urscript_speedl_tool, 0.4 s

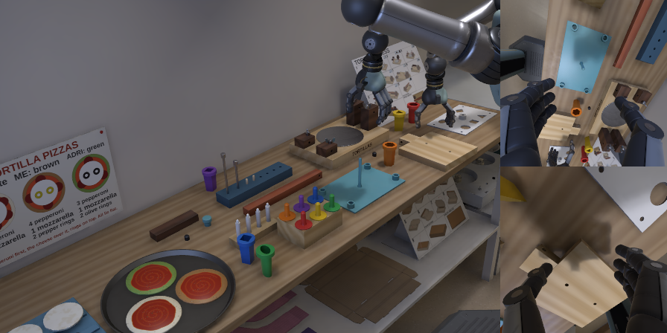R 640 871 1894, 6 100 1, 100 -6 -4, 95, tips 0 -59 145, 23 56 146, 0 54 147, -23 57 146. L 318 673 1574, -7 100 5, -80 -9 60, 93, tips 0 59 145, 23 -51 147, 0 -52 146, -23 -51 147. Base. Camera 949, -4 47 88, 100 8 0

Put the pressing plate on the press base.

speedl(in_tool([-0.030, 0.017, -0.005, -0.10, -0.10, 1.18]), a=5) # right
rq_move(66) # right
set_thumb([0.000, -0.001, 0.000]) # right
set_index([0.000, -0.001, 0.000]) # right
set_middle([0.000, -0.005, -0.001]) # right
set_ring([0.000, -0.005, -0.001]) # right
speedl(in_tool([-0.181, -0.064, 0.087, -0.16, -0.15, 1.17]), a=5) # left
rq_move(108) # left
set_thumb([0.000, -0.023, 0.000]) # left
set_index([0.000, 0.010, 0.000]) # left
set_middle([0.000, 0.013, 0.000]) # left
set_ring([0.000, 0.010, 0.000]) # left
set_base([0.000, 0.000, 0.000])
